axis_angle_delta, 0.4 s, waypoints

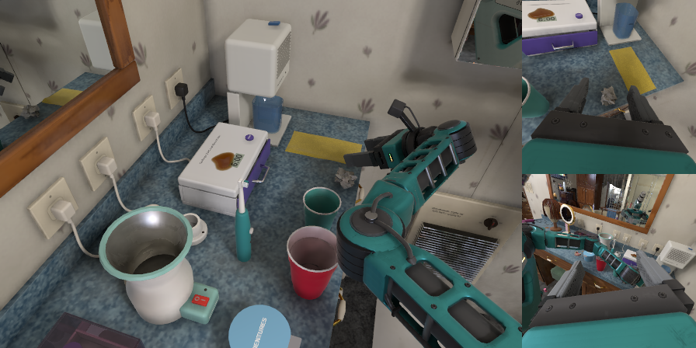R 302 -137 393, 36 92 -14, 89 -29 35, 94. L 616 11 118, 77 25 -59, 29 -96 -2, 70. Camera 150 503 630, 66 -34 -67, -45 -89 0

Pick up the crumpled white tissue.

right position: 0.0 0.0 0.0
left position: 1.4 -0.4 -3.4; rotation: -0.50 0.50 0.71 2.9
